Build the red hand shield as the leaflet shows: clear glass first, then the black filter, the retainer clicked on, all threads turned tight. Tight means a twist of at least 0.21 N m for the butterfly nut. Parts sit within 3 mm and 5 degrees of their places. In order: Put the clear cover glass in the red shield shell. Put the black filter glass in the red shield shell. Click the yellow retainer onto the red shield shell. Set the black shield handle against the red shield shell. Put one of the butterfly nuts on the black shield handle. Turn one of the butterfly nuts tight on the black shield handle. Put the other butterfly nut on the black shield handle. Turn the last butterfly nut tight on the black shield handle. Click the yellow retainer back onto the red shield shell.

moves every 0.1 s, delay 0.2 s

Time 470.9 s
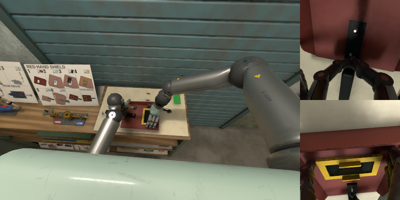C558 R500681335470596498494496400126t500425645i523573647m500574647r477575647e575564316 L457678338501598519494519402000t500509644i523404635m500496646r477406636e435634242 E504557

Rt500508504i500483505
Le500501503
Rt500508503i500483504 L500510499
Le500500504
Ri500484504 L500509499499505501500
L500507499499511501500
L501507499499518500500
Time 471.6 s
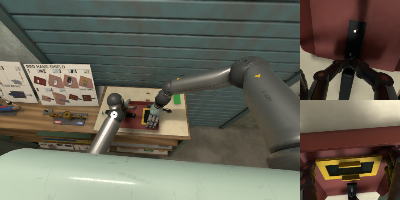C558 R500681335470596498494496400126t500425645i523573647m500574647r477575647e575564316 L457678338501598519495519402000t500509644i523405635m500496646r477405636e433634244 E504557

L501507499499524500500
Ri500484505 L501507499499528500500
L501507499499530500500
L501507499499530500500
Ri500484505 L501507499499530500500
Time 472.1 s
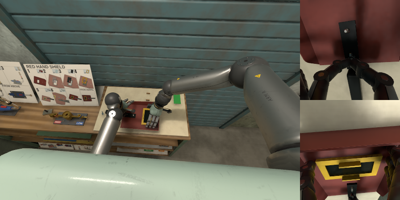C558 R500681334470596498494496400126t500425645i523573647m500574647r477575647e576564316 L457678338507598518462519410000t500509644i523405635m500496646r477405636e441634242 E504557

Rt500507502 L501507499499531500500
L501507498499531500500
L501507498499530499500e512498508
Ri500485505 L501507498499529499500e509498509
L501507498499527500500e508498509
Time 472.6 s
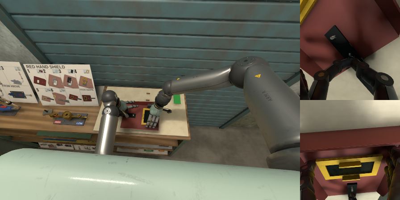C558 R500681334470596498494496400126t500425645i523574647m500574647r477575647e576564316 L457678338514598511420518443000t500509644i523405635m500496646r477405636e452633243 E504557

L501507499499526500500
L501507499499524500500
L501507499499522500500
Rt500506503 L501507499499520500500e499500506
L501507499499520500500e498500506
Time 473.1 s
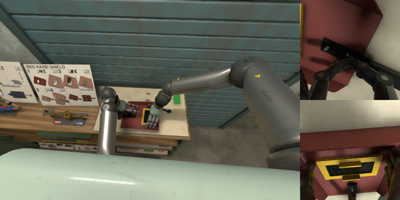C558 R500681334470595498494496400126t500425645i523574647m500574647r477575647e576564316 L457678338518598503403518485000t500509644i523405635m500496646r477405636e456633248 E504557

L501507499499521500500e500500506
L501507499499521500500e502499506
L501507499500521499500t500494498m500509496e501499506
Ri500486504 L501507498499521499500t500493498m500510496r500496497e501499506
Rt500506502 L501507498499521500500t500492497i500501501m500511495
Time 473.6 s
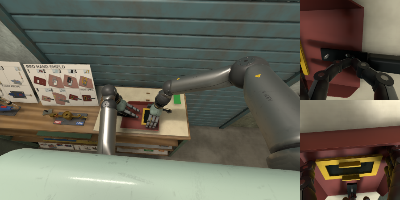C558 R500681334470596498494496400126t500425645i523573647m500574647r477575647e576564316 L457678338518598496404518520000t500510644i523405635m500496646r477405636e456632252 E504557

L501506498499521500500t500491497i500502501m500513494r500497498
L501506498499521500500
Ri500487504 L502507498499521500500t500490496i500502501m500516493r500501500
L502507498499521500500t500489495i500502501m500517492r500501501
L502507498499521500500t500488495m500519491r500503502
